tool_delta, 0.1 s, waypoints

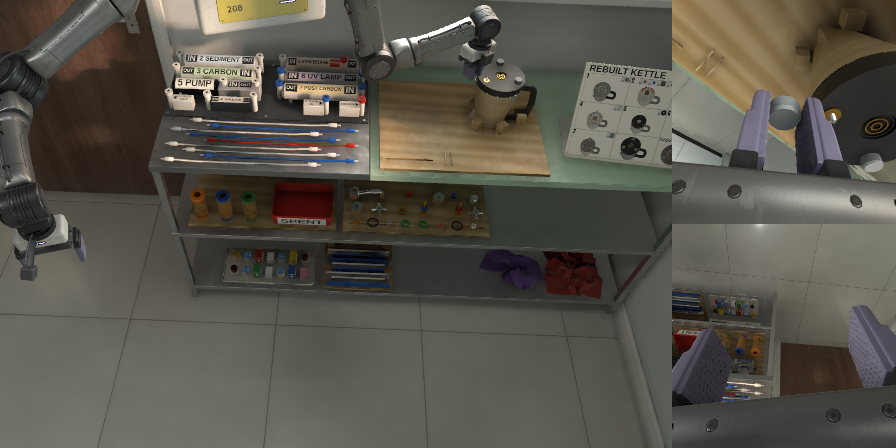R -563 1091 713, 0 100 0, -97 0 -26, 94. L 445 1215 1483, 0 100 -1, 81 0 59, 23. Base. Camera 1456, 2 80 59, 100 -2 0

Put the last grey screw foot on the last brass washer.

R500500500 L483542498500501444496 B500500500
